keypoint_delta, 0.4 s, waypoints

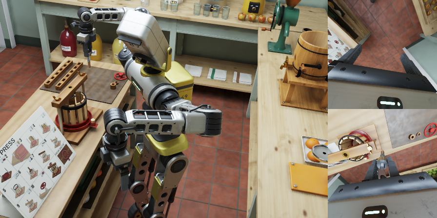R -346 914 1683, 0 100 1, 34 -1 94, 29. L -102 846 785, 0 100 0, 46 0 -89, 110. Base. Camera 1273, 3 60 80, 100 -5 0

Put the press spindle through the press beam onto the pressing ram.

R448462390518499505479500491 L500500500500501499500500499
